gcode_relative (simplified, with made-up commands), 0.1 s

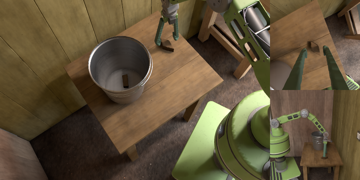R 648 -336 821, 0 0 -100, -67 -74 0, 81. Camera 336 409 1997, 24 -31 -92, -86 -51 -5

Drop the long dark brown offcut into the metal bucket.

G91 G1 X-0.2 Y-0.2 Z-9.2 A0.0 B0.0 C0.5 S81.4
